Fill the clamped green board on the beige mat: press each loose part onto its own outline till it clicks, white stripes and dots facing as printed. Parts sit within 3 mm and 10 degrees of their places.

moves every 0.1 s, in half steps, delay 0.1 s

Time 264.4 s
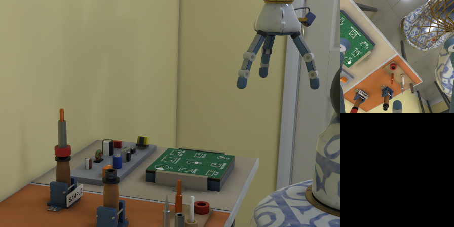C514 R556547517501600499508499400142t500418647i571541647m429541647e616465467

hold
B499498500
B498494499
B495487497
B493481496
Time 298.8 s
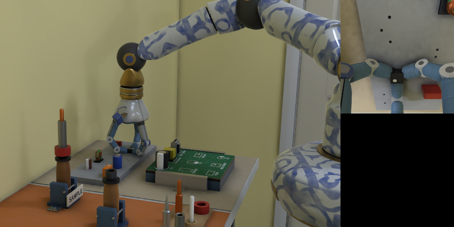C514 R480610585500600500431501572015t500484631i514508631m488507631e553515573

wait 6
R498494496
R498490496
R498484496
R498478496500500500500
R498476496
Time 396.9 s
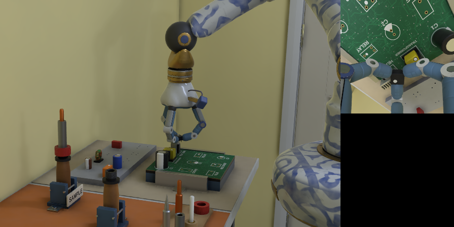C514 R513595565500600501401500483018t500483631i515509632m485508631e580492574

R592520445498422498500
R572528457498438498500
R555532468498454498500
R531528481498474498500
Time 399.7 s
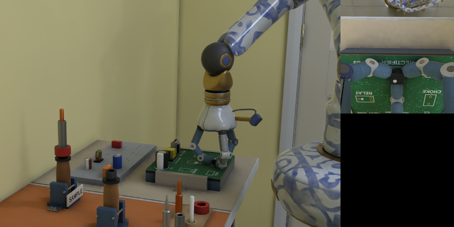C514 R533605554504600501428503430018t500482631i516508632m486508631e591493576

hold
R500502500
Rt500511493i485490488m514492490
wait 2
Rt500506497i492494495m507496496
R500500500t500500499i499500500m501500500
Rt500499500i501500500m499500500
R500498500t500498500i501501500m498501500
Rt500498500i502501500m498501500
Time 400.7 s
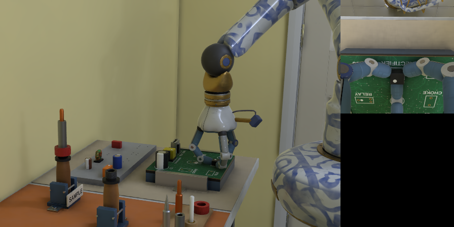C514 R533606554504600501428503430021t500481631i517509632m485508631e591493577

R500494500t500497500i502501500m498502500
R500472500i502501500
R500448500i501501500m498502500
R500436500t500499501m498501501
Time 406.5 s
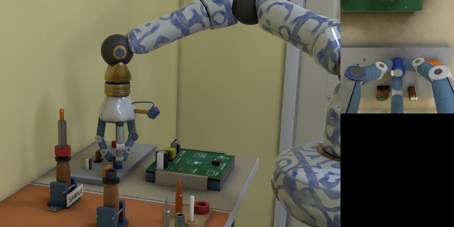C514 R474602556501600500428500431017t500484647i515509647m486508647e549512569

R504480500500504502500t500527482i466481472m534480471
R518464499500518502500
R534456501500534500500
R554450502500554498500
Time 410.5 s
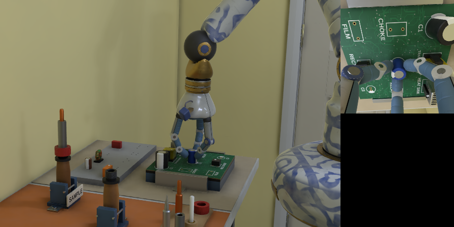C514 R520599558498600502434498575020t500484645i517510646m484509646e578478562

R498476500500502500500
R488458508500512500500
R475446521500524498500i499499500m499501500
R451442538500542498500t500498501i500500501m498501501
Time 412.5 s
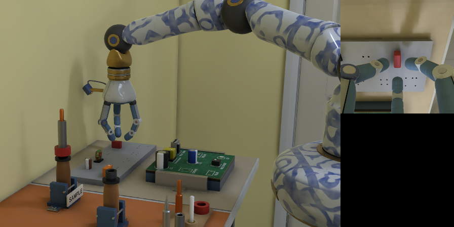C514 R471600594501600499573500569028t500478646i519511647m481511646e544517567

R500522500500498502500t500504500i495498500m503497500
R500524500t500504500m504497500
R500518500t500504500i495497500m504497500
R500510500t500504500i495497500m504498500
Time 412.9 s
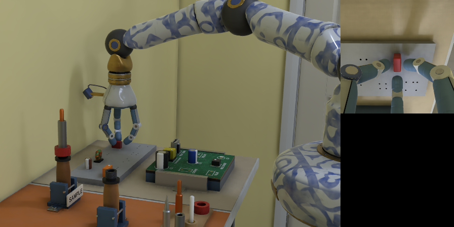C514 R471604594500600499572500570020t500481646i515509647m484509646e544519568

Rt500504500i495497500m504498500
Rt500504500i495497500m504498500
Rt500499500i500499499m504498500
R500490498m504498500
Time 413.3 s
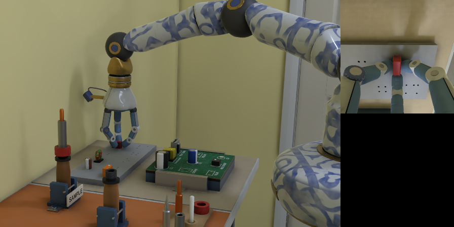C514 R471605594500600499572500570012t500485647i511507648m488507647e544519568

R504480496500496500500t500503499i495496498m503498499
R514466487500488500500t500509497i489494495m506496496
R527456475500478500500t500510496i487493494m508495494
R545450460500466500500t500509496m509495494
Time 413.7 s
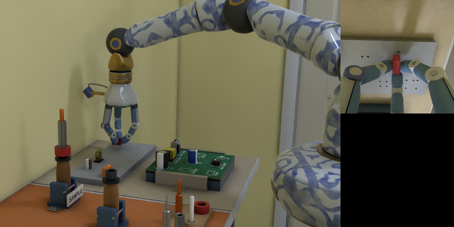C514 R472601593500600500569500572010t500485647i511506647m490505647e546516568

R558452446500456502500t500510496i488491493m511495494
R572462435500446502500t500511495i487490492m511494493
R579474427498438502500i486490491m512494493
R587486419498432500500
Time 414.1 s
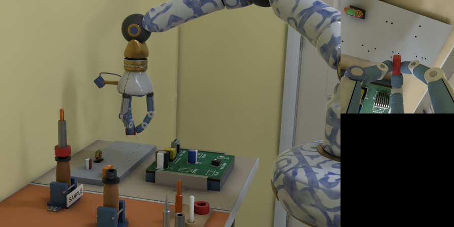C514 R484592583498600501545500590008t500486647i509507647m491505646e560500570

R593496415498428500500
R595500412496426500500
R595500412496424500500
R591500417496428500500
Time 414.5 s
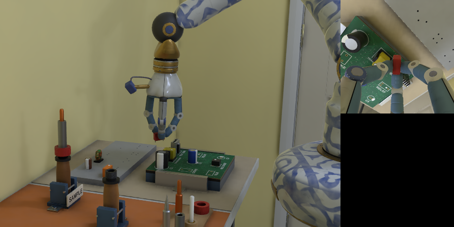C514 R505590564497600499489501599008t500486647i509507647m491505645e579486569

R585502421496432500500
R577512429496440500500
R566522440496448500500
R550528452496460498500i486489491m511495494
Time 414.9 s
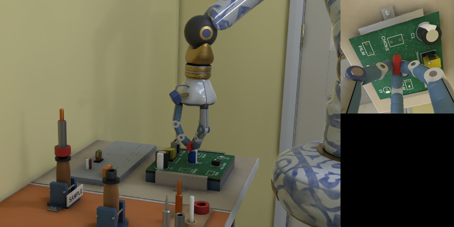C514 R523592548497600496445502584008t500486647i509507647m491505645e589482568

R537530465496470498500
R521526479498484498500t500508496i490491493m507498496
R508520492498494500500
R502510498500498500500
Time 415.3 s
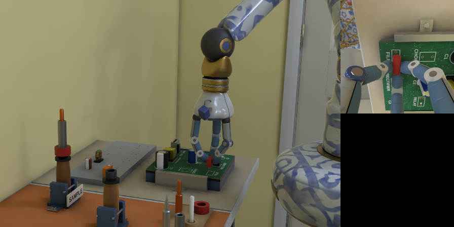C514 R529597542499600494431503573008t500486647i509507647m491505646e589484569

hold
hold
hold
R498504504492496500500
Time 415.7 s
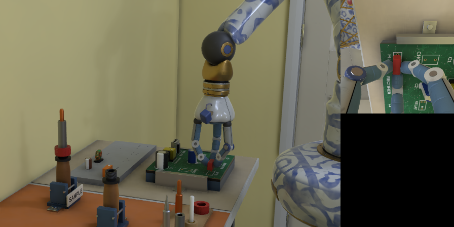C514 R529598542499600494431503572008t500486646i510507647m491506645e589484570

R498508506486492503500
R500508506488494502500t499509496i489490493
R500508502i489490492m508497496
R500510498i488489492
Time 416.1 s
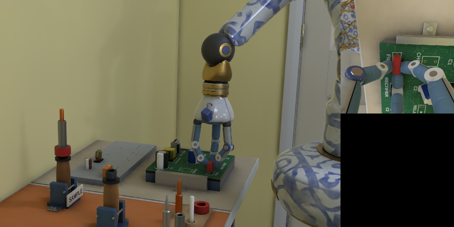C514 R529599542498599487428508569008t500486646i510507647m491506645e592489574

R500510500t499510495
Rt499510495
Rt499511495i487489491m509496496
Rt499511494i486488490m510496495
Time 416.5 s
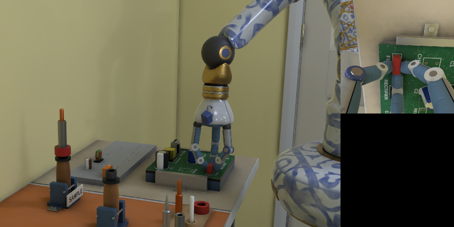C514 R529601542498599487428508569008t500486646i510506647m491505645e591489574

Rt499511494
Rt499509496i489491493m507497497
R500502500t500503499i496497498m502499499
R500500500t500499500i501500500m499500500
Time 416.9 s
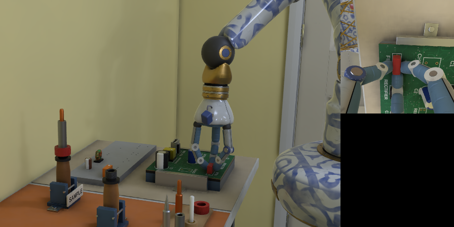C514 R529601542498599487428508569008t500485646i510506647m491505645e591489574

Rt500499500i501501500m499501500
R500500500t500498500i502501500m498501500
Rt500498500m498502500
R500496500t500497500i503501500m497502500
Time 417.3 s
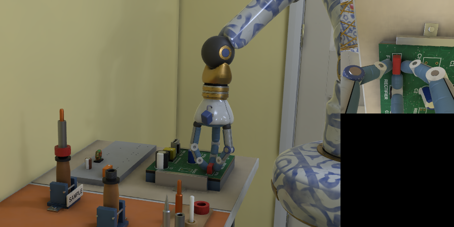C514 R529601542498599487428508569013t500483647i512508647m489506646e591489574

R500490500
R500484500t500499500i504502500m497502501
R500480500i503501500m497501501
R500480500t500501500m497501501
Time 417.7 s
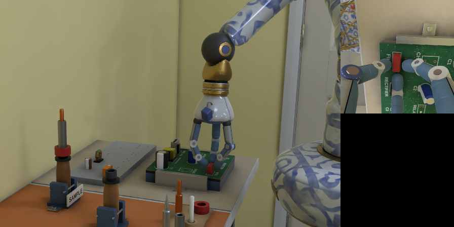C514 R529598542498599487428508569019t500481647i515509647m487508646e592488573

R500484500
R500488500
hold
hold
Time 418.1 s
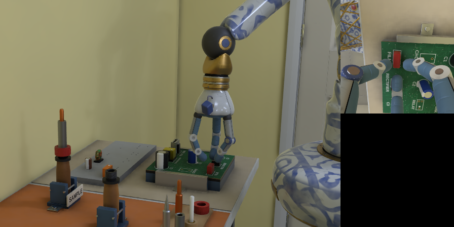C514 R529595542498599487428508569020t500482647i516509647m484509647e594487572

hold
R484492501t500495500i504502500m496503500
R464482499502500500500
R438476500504502498500
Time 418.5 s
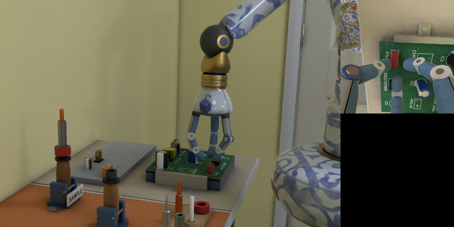C514 R526593542498599487428507569026t500478647i519511647m482511646e591487572

R416474501506502498500m498501500
R394480502506502500500e414520497
R380488502508502500500e402530494
R372498503508502500500
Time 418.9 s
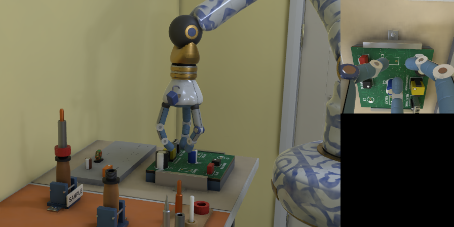C514 R505589543500600492429505570030t500477647i520511647m480512647e574490571

R372506503508502500500
R380518502508502500500
R392528504510502500500
R412534503
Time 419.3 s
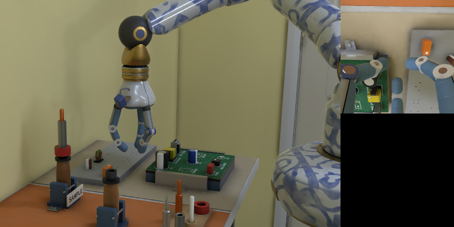C514 R483592543501600496430504571030t500477647i520511647m480512647e557498567

R434534502506502502500
R464528503
R484520503
hold
